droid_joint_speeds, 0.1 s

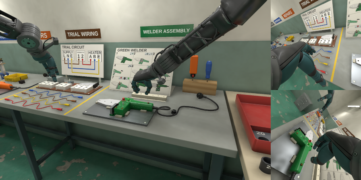R joints -55 19 -23 110 -121 2 79, 137 -103 113, 43 -5 -90, 48 86 18, 28, tips 15 25 124, 24 69 125, 6 68 125, -10 40 66. L joints -55 62 -15 130 -29 -44 100, 222 301 195, 5 -14 -99, -97 -25 -1, 96, tips 15 12 123, 21 -106 124, 4 -106 125, -13 -107 122. Torso joints 638. Base. Camera -571 6 399, 93 -10 -36, -13 -99 -4

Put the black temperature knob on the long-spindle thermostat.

[-0.14, -0.08, 0.09, -0.03, 0.30, -0.40, 0.19, 0.70, 0.000, 0.000, 0.000, 0.000, 0.000, 0.000, 0.000, 0.000, 0.000, 0.000, 0.000, 0.000, 0.03, -0.01, -0.02, 0.00, 0.01, 0.00, -0.02, 0.00, 0.000, 0.000, 0.000, 0.000, 0.000, 0.000, 0.000, 0.000, 0.000, 0.000, 0.000, 0.000, 0.000, 0.000, 0.000, 0.00]
